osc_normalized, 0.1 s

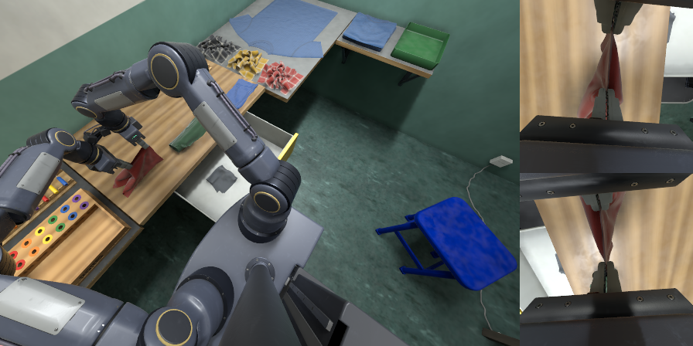R 595 -102 946, 0 -3 -100, 100 -6 0, 2. L 600 -5 920, -2 -25 -97, -100 6 0, 2. Base. Head -55 66. Camera 9 -49 1533, 23 -33 -91, -82 -57 0

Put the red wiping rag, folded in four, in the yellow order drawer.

[0.003, -0.007, -0.001, 0.000, 0.000, 0.000, 1.00, 0.003, -0.002, 0.000, 0.000, 0.000, 0.000, 1.00, 0.000, 0.000, 0.000, 0.000, 0.000]
